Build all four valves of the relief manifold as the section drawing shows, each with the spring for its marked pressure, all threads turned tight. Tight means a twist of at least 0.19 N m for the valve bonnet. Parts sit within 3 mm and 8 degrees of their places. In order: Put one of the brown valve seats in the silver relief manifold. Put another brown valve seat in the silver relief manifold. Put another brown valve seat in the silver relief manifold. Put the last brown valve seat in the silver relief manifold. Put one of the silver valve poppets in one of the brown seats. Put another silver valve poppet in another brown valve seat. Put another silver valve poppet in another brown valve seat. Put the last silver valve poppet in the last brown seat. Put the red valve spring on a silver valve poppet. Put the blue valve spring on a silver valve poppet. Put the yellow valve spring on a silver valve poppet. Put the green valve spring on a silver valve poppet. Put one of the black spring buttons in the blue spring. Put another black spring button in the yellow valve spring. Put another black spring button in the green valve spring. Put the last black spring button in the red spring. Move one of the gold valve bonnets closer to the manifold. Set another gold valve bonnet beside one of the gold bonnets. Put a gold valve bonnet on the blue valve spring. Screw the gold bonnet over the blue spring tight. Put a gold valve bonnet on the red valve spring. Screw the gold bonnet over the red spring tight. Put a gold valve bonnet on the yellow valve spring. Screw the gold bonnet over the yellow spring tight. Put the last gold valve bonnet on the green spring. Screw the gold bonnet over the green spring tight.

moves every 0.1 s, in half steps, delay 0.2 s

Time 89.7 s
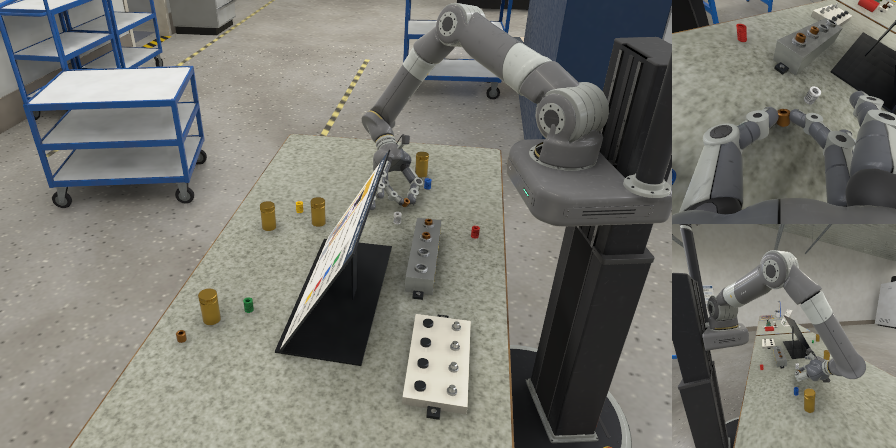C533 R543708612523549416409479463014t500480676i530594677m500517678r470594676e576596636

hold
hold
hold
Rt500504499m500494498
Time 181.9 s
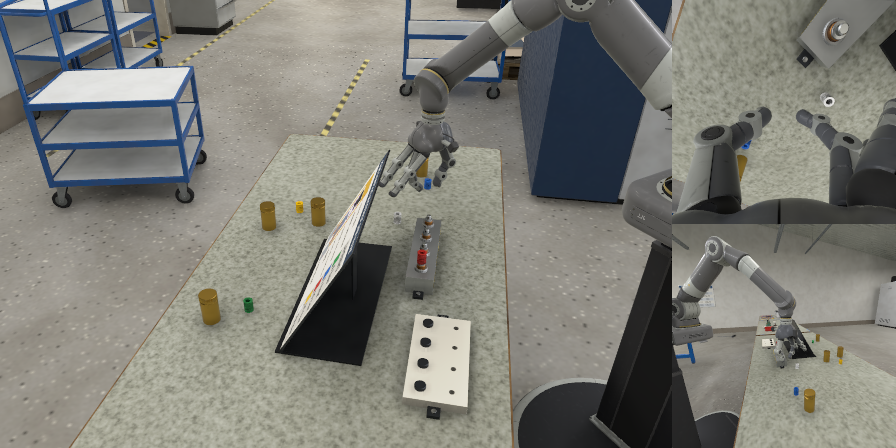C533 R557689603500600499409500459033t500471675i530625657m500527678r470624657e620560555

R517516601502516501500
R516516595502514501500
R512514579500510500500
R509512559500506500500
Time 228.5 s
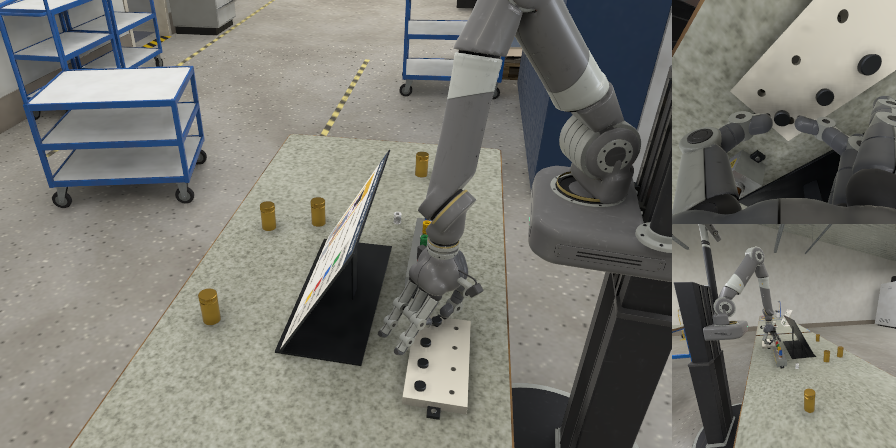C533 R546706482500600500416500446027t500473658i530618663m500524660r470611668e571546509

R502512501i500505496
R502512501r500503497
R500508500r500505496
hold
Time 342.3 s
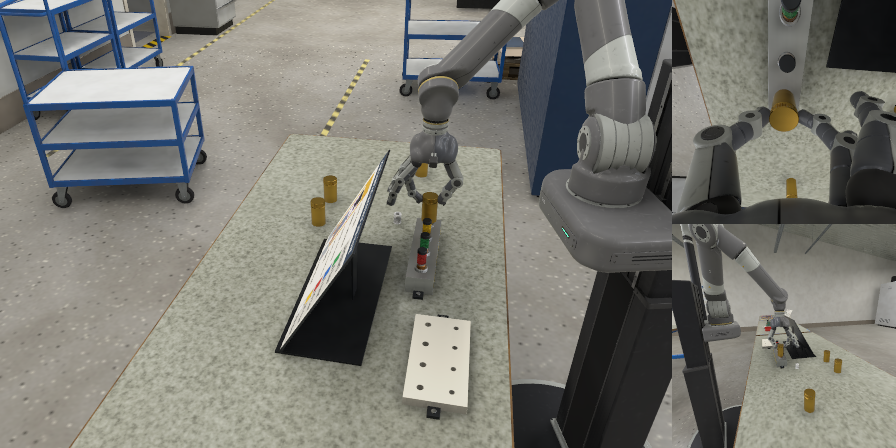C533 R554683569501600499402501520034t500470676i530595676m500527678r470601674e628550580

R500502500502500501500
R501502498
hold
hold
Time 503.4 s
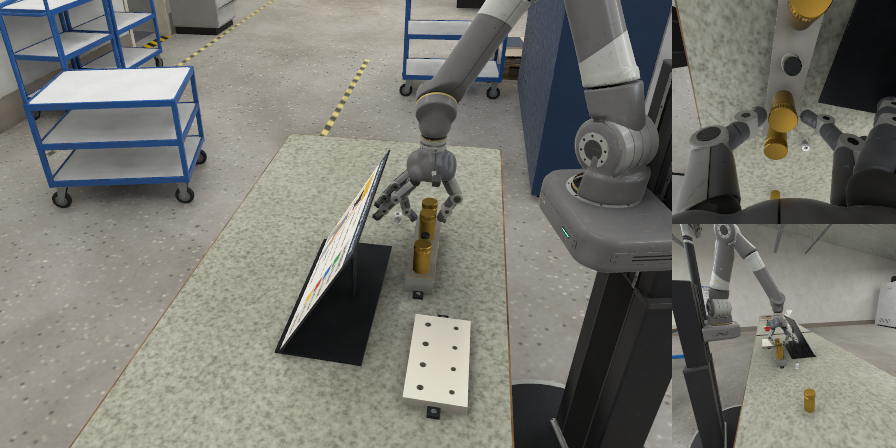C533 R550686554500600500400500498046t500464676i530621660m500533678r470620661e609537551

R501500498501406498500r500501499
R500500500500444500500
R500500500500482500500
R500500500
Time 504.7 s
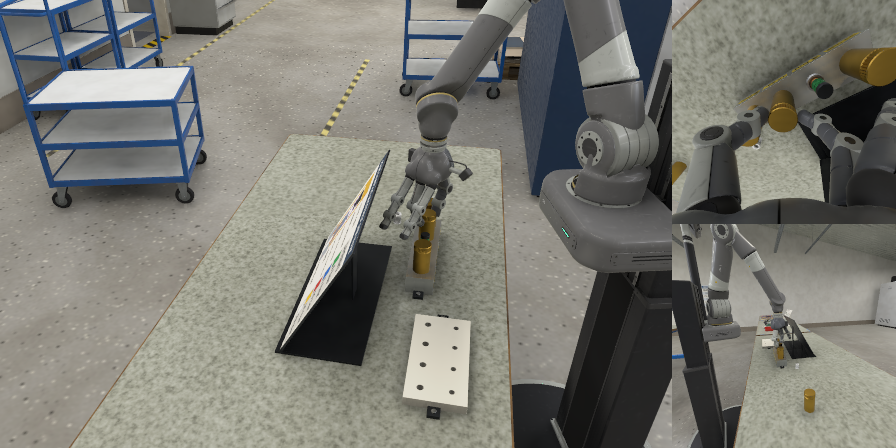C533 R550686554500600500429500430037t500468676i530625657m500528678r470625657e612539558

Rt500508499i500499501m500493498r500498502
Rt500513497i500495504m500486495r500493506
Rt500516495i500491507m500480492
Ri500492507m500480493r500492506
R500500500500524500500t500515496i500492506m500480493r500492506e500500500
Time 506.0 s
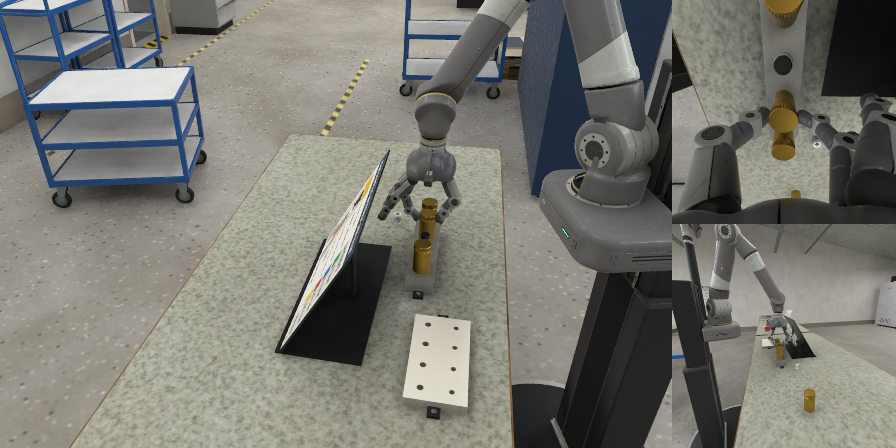C533 R550686554500600500403500526033t500470676i530605672m500526678r470604672e608537550

R502500501500604500500
R503500502500578500500i500498501r500498501
R503500502500536500500
hold
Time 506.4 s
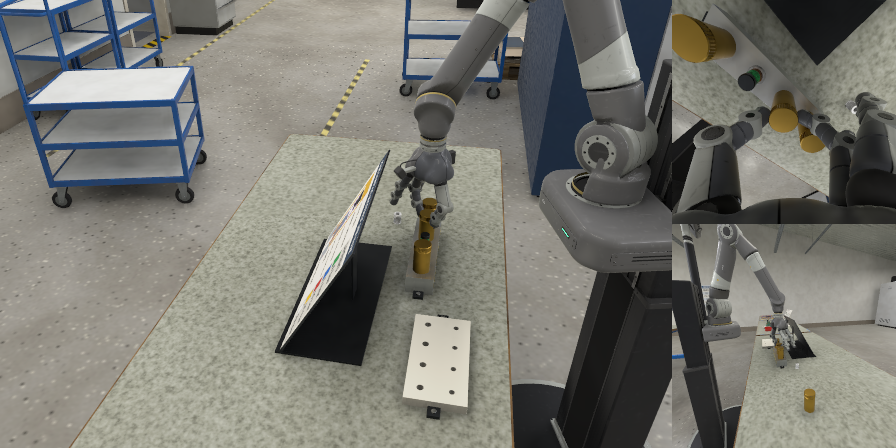C533 R550686554500600500458500591033t500470676i530600674m500526678r470598675e606536545

R502500501500500500500
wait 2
Rt500507498m500489497
Rt500501500m500499500
R503500499500496500500t500498500m500501500
R503500499500488500500t500497500m500503500
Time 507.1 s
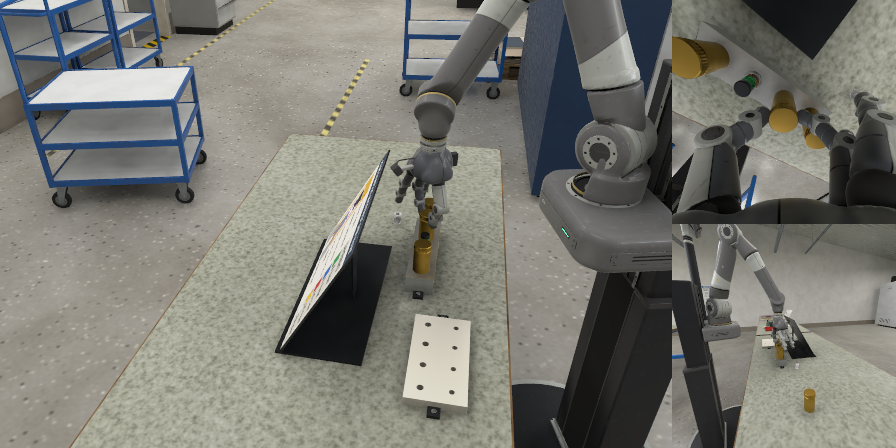C533 R550686554500600500467500594034t500470676i530599675m500527678r470596676e606535543

R502500501501454498500t500496500m500503500e506502517
R500500500500416500500t500495500i500507496m500505500r500508496
R497500501500400500500t500497500i500515491r500517490
R498500499500398500500i500515490r500521487
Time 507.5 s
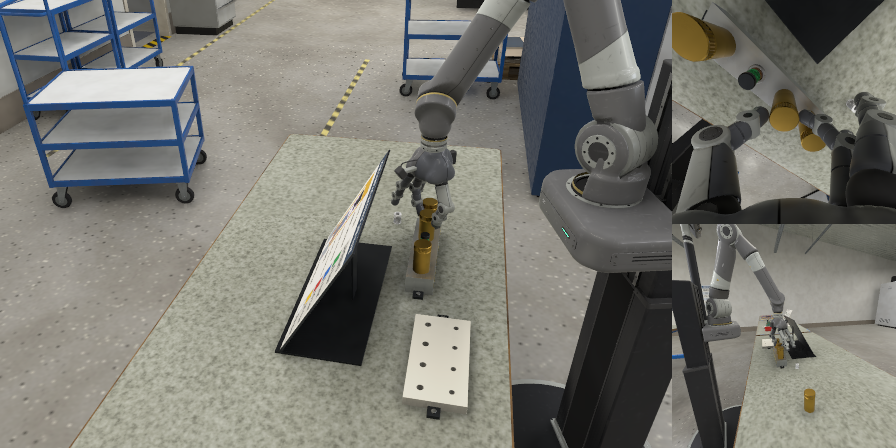C533 R550686554500600500444500583041t500466676i530599675m500530678r470596676e606536545

R499500497500398500500i500513491r500519487
R499500497500398500500i500510492r500513490
R500500500500398500500i500510492r500508493e511510532
R500500500500398500500i500507494
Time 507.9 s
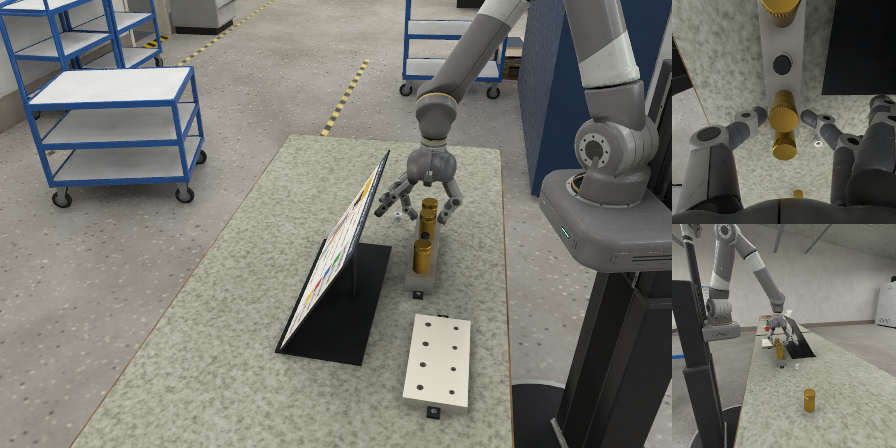C533 R550686554500600500404500528046t500464676i530614666m500534678r470616664e608537550

R500500500500398500500r500504496
R501500498500406500500i500502498r500505496
R501500498500442500500
hold
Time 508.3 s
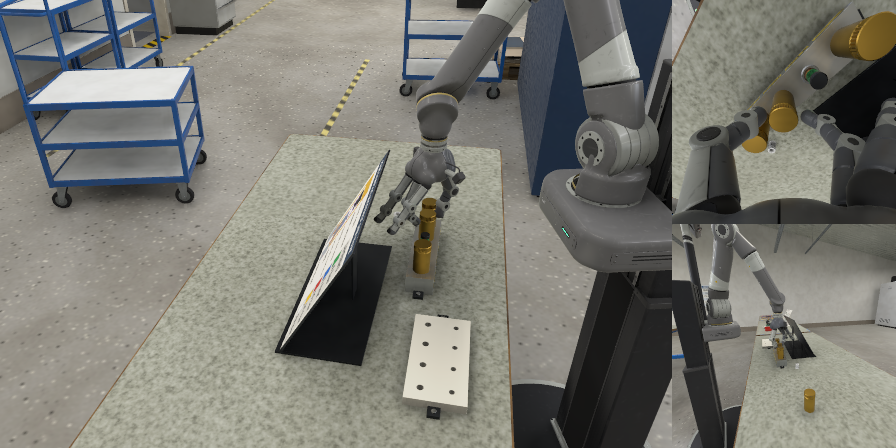C533 R550686554500600500413500451046t500464676i530624658m500534678r470621660e611538556

Rr500501499
hold
Rt500505500m500495500
Rt500506500
Rm500495500
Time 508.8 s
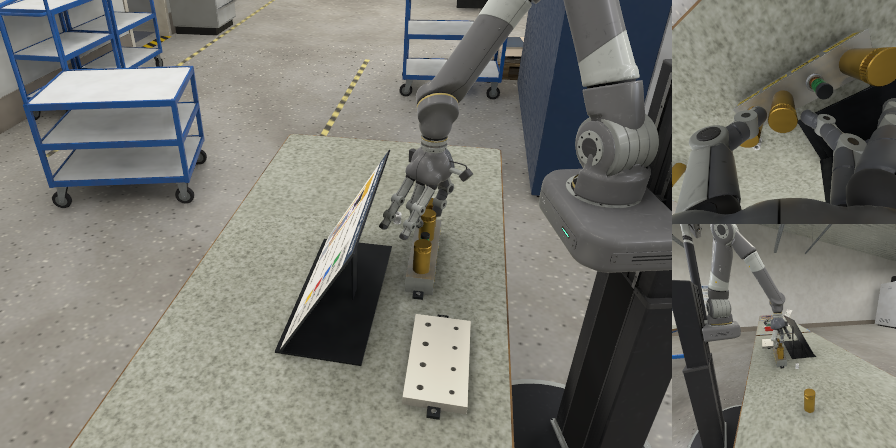C533 R550686553500600500428500430046t500464676i530625657m500534678r470625657e612539558

Rt500506500m500495500
Rt500500499m500495500
R498500499t500502500m500499500
Rt500507498i500498502m500492497r500497502
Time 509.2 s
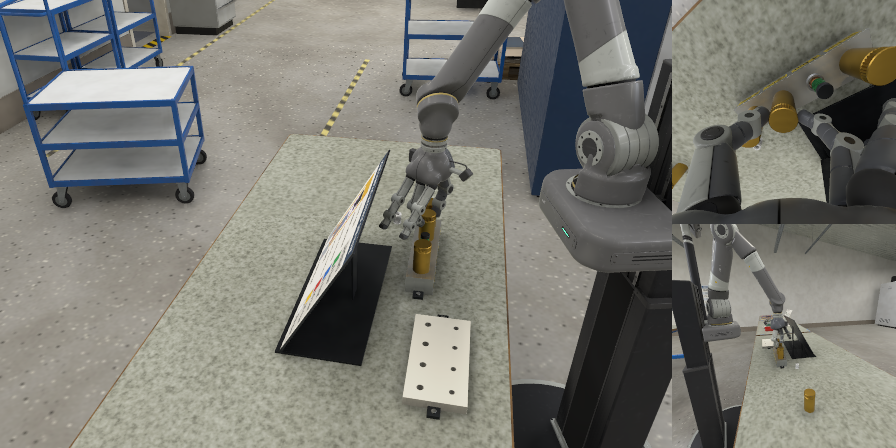C533 R550686554500600500428500431036t500469677i530625657m500528679r470625657e612539558

Rt500513497i500493506m500485495r500493506
R500500500500506500500t500516495m500480493r500493506
R500500500500544500500i500492506r500492506e495498492
R497500501500584500500t500516495i500492506m500480493r500492506
R497498501500600500500t500515495i500492506m500479493r500492506
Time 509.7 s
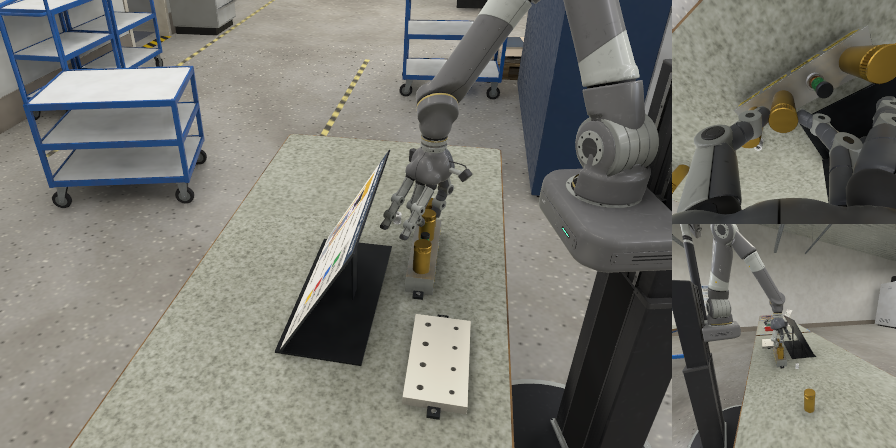C533 R550686554500600500423500436034t500470676i530619662m500527678r470619662e612539558

R497498501500602500500i500492505r500492505
R499500502500602500500i500492505r500492505
R499498502500602500500i500492505r500492505e493494477
R501498503500604500500i500492505r500492505
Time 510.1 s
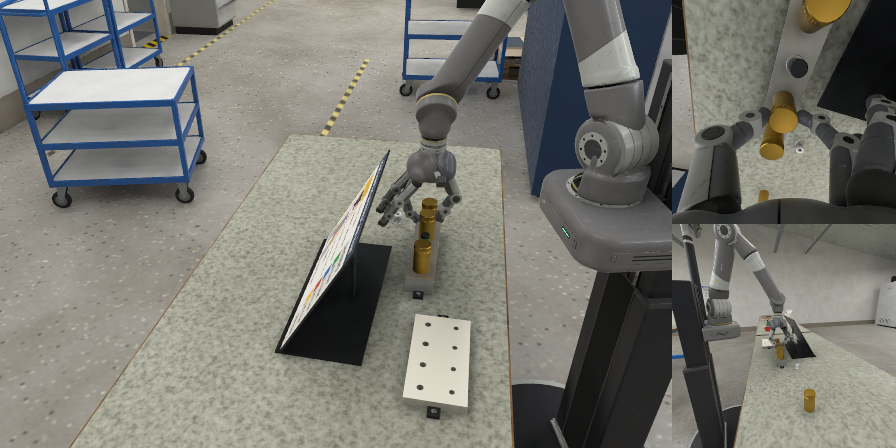C533 R550686554500600500400500506033t500470676i530609669m500527678r470609669e609537552

R501500503500604500500i500492505r500492505
R502498501500602500500
R502498504500594500500
R503500502500558500500
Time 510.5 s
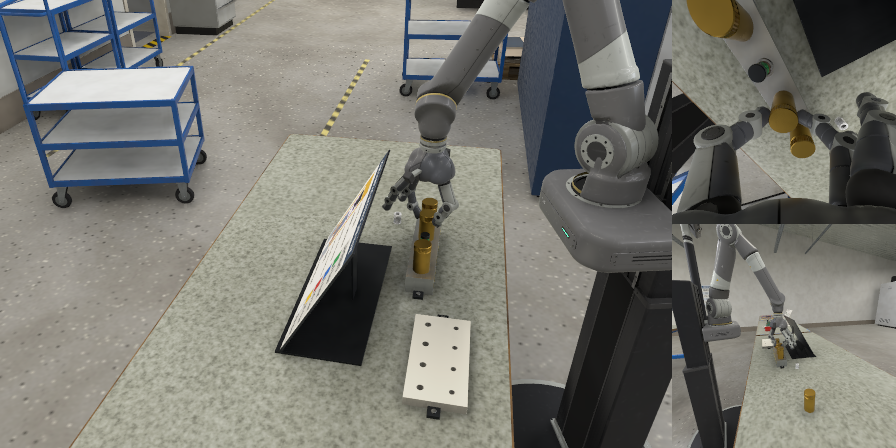C533 R550686554500600500428500570033t500470676i530601674m500527678r470601674e607536547

R502498501500520500500i500500499r500500499
hold
hold
Rt500508498i500501500m500489497r500500501
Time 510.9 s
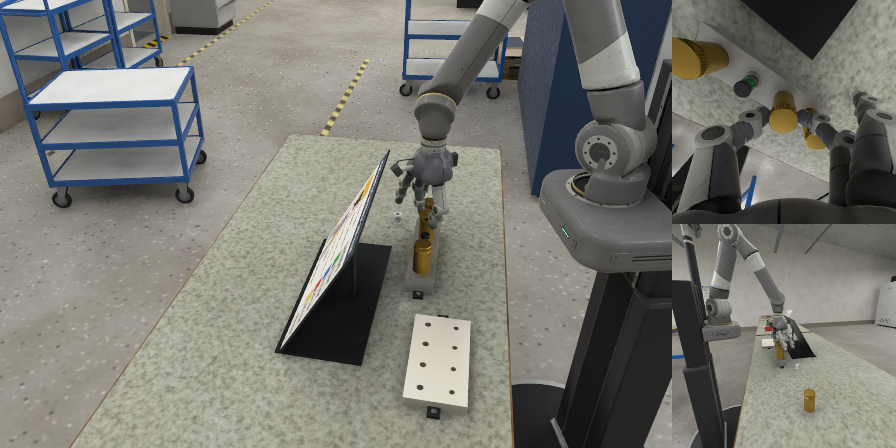C533 R550686554500600500467500594033t500470676i530598675m500527678r470597675e605535543

Rt500499500i500500501m500499500r500500501
R503498502500496500500t500498500m500501500
R502500501500488500500t500497500m500503500
R501500498501454498500t500497500m500504500e504504516
R498500499501416498500t500496500i500507496m500505500r500507496
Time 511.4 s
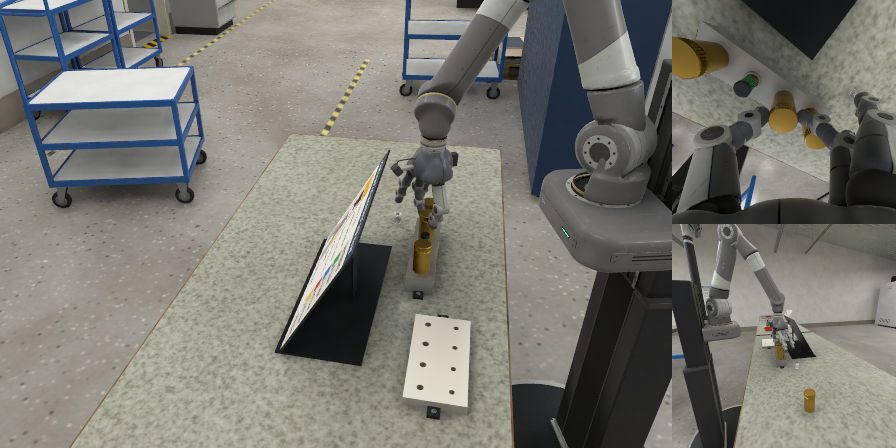C533 R550686554499600500467500594036t500469676i530599675m500527678r470598675e606535543

R500500500498400499500t500497500i500516490m500504500r500517489
R501500498498398499500i500518488r500519488
R498500499500398500500i500517488r500518487
R498500499500398500500i500512491r500512491
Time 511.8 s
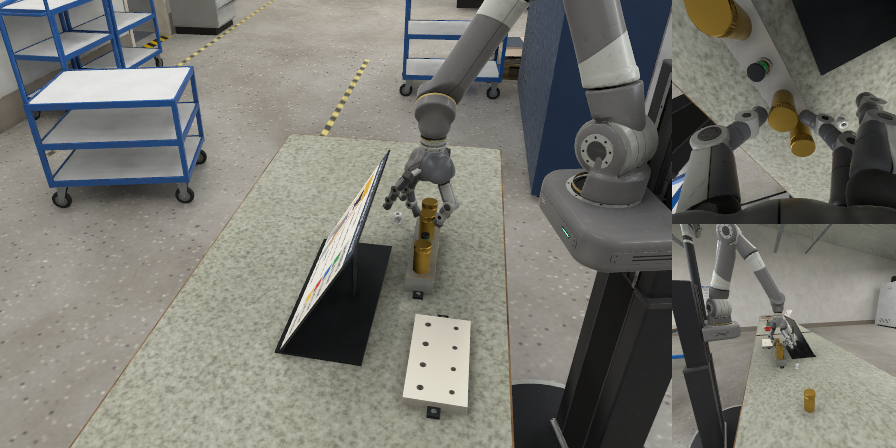C533 R550686554500600501429500571044t500465676i530601674m500532678r470601674e607536548

R501500498500400500500i500508493e514508531
R501500498500400500500i500504496r500505496
R500500500500398500500i500503497r500504496
R501500498500406500500i500505496
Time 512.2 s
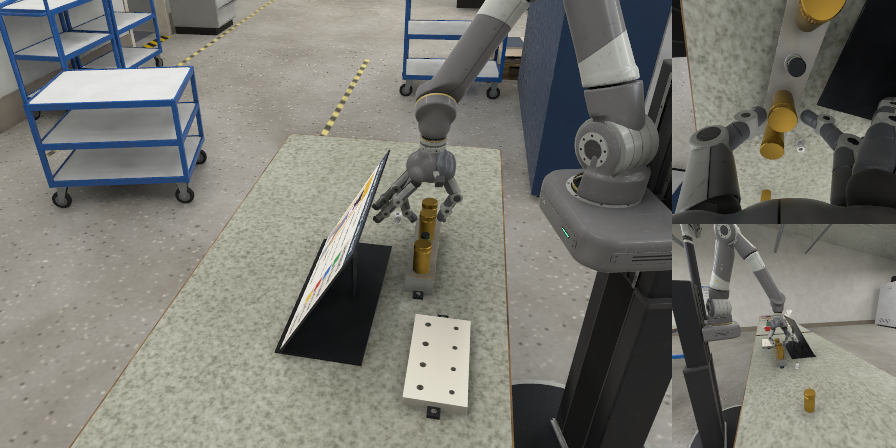C533 R550686554500600500401500489046t500464676i530622660m500534678r470620661e609538553

R500500500500444500500
R500500500500482500500
Ri500501499
hold
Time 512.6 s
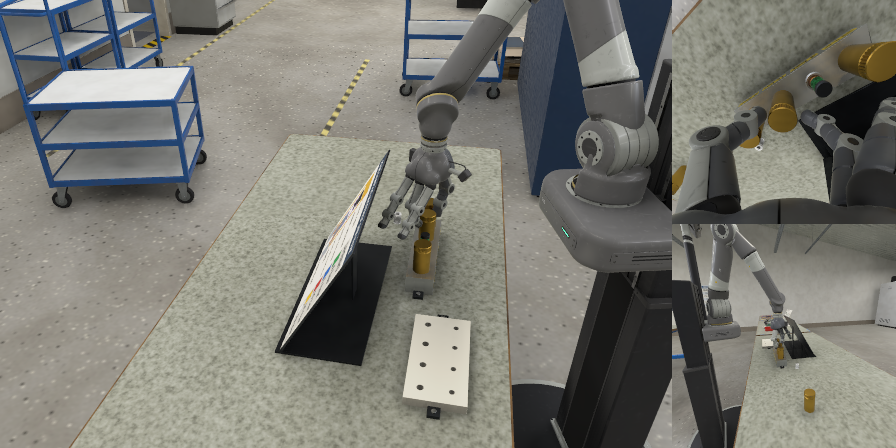C533 R550686553500600500427500432047t500464676i530623658m500534678r470624657e612539558

Rt500505500m500495500
Rt500506500
Rm500495500
Rt500502500m500495500
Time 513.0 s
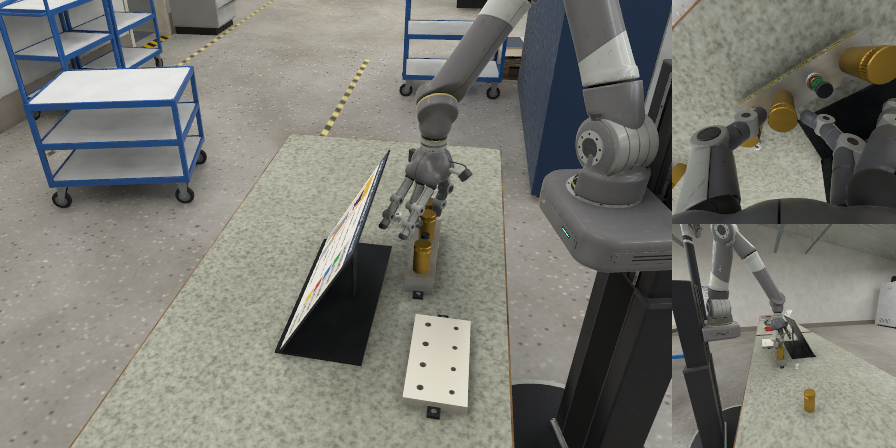C533 R550686554500600500428500431043t500466676i530625657m500532678r470624657e612539559

Rm500495500
Rm500495500
Rt500507498i500498501m500493498r500499501
Rt500512496i500495505m500486495r500494505
R500500500500508500500t500517495i500493506m500480492r500493506
R500500500500544500500i500492506r500492506
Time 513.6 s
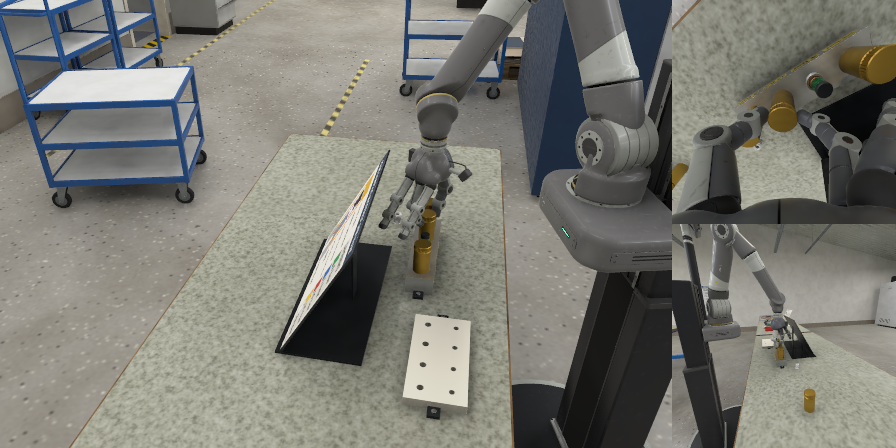C533 R550686553500600500427500431036t500468676i530624658m500527679r470624657e612539558

R500500500500582500500i500492506m500480493r500492506e492494479
R500500500500600500500i500492506r500492506
R500500500500602500500i500492505r500492505
R500500500500602500500i500492505r500492505
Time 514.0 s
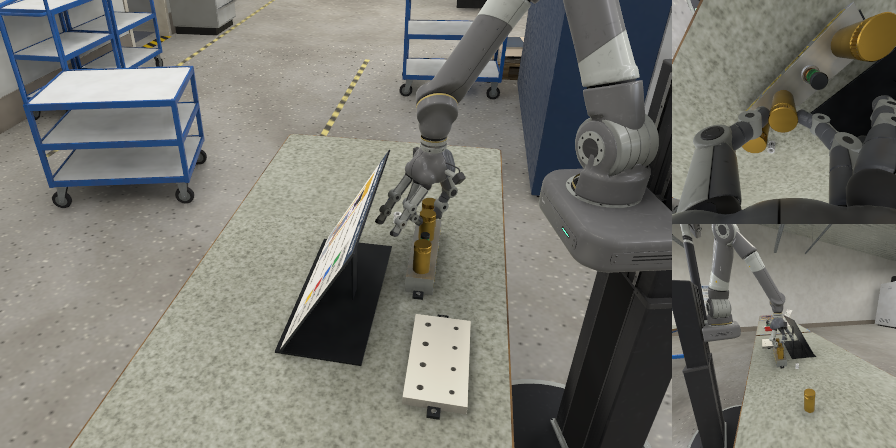C533 R550686554500600500409500459033t500470676i530615665m500526678r470616664e610539556

R500498500500602500500i500492505r500492505
R502500501500602500500i500492505r500492505
R502500501500602500500i500492505r500492505e492496482
R502500501500602500500i500494503r500492504
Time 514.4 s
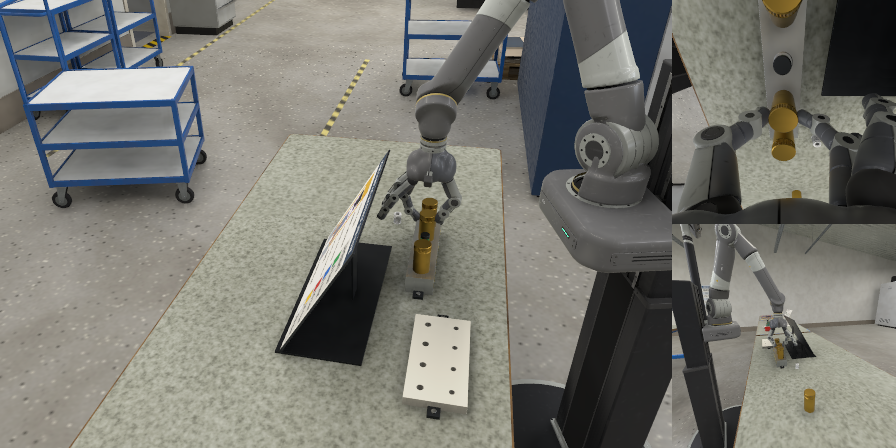C533 R550686554500600500407500536033t500470676i530606671m500526678r470606670e608537549

R502500501500594500500
R502500501500558500500
R502500501500520500500i500498501r500497501
hold
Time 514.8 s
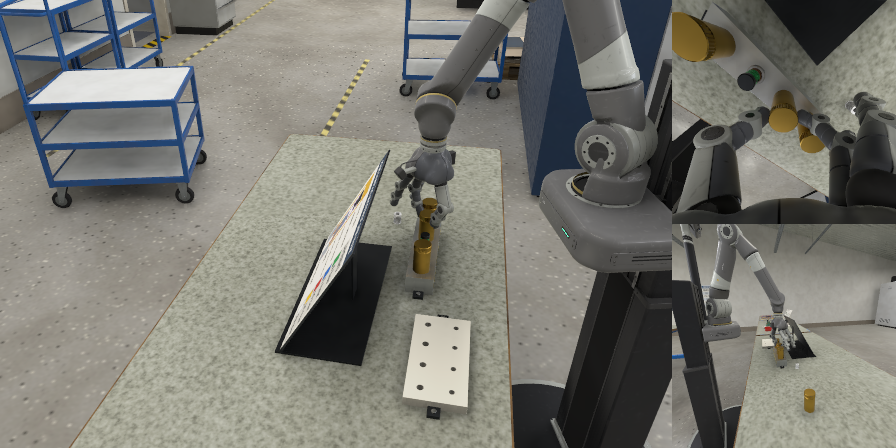C533 R550686554500600500458500591033t500470676i530598675m500526678r470597675e606536544

hold
Rt500511497i500499500m500484495
R502498501500498500500t500504499i500500499m500494499r500501500
Rt500499500i500501499m500501500
R502500501500490500500t500498500m500502500
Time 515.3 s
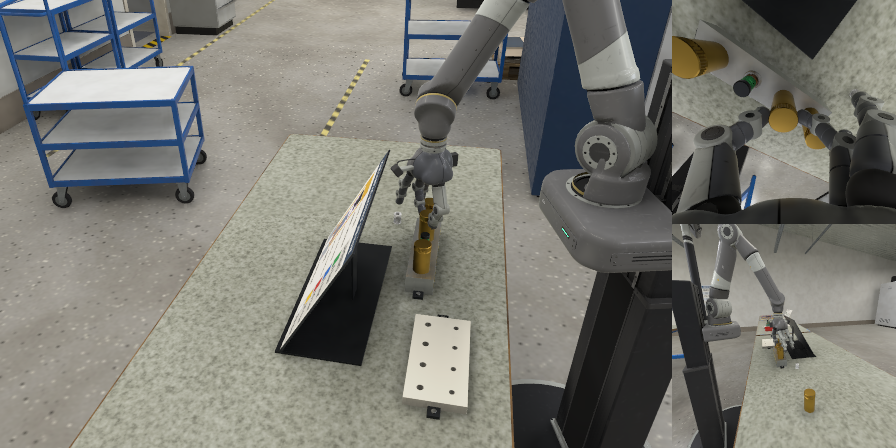C533 R550686554500600500467500594033t500470676i530596676m500526678r470594676e605536544

R500500500500454500500t500497500i500501500m500503500
R498500499498416499500t500496500m500504500
R498500499498400499500t500495500i500512493m500505500r500514492e509506528
R500500500500400500500t500498500i500519489r500518489
